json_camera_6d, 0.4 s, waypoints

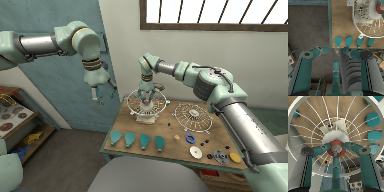R 17 22 617, 0 76 64, -84 35 -41, 40, tips 0 -25 147, 26 15 147, -25 14 147. L -185 7 451, 0 76 65, 92 -26 30, 42, tips 0 29 146, 25 -15 146, -26 -14 146. Base. Camera 595, 0 -77 -64
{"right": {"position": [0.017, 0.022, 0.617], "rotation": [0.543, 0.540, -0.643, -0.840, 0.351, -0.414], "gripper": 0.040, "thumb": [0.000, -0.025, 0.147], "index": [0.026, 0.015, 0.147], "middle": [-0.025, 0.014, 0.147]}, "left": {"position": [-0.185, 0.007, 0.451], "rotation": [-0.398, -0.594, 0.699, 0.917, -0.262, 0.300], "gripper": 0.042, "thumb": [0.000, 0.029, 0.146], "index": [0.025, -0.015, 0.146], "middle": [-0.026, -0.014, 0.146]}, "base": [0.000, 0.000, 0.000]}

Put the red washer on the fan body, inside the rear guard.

{"right": {"position": [0.018, 0.022, 0.616], "rotation": [0.543, 0.540, -0.643, -0.840, 0.350, -0.415], "gripper": 0.025, "thumb": [0.000, -0.014, 0.143], "index": [0.010, 0.006, 0.141], "middle": [-0.010, 0.005, 0.141]}, "left": {"position": [-0.184, 0.007, 0.451], "rotation": [-0.398, -0.595, 0.698, 0.917, -0.261, 0.300], "gripper": 0.043, "thumb": [0.000, 0.029, 0.146], "index": [0.026, -0.015, 0.147], "middle": [-0.025, -0.014, 0.147]}, "base": [0.000, 0.000, 0.000]}
